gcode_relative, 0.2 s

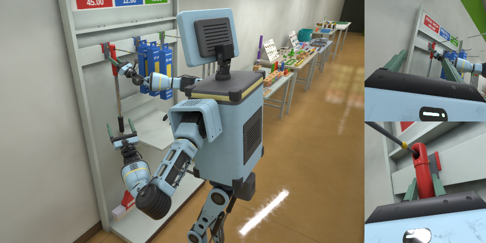R 772 -45 563, 76 24 60, 31 -95 0, 34. L 392 297 376, 70 -39 60, -50 -87 1, 92. Base. Camera -453 1055 961, 48 -74 -46, -84 -55 0

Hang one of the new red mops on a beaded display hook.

T1 G91 G1 X-1.5 Y0.4 Z0.0 A0.0 B0.0 C0.0 S0.0
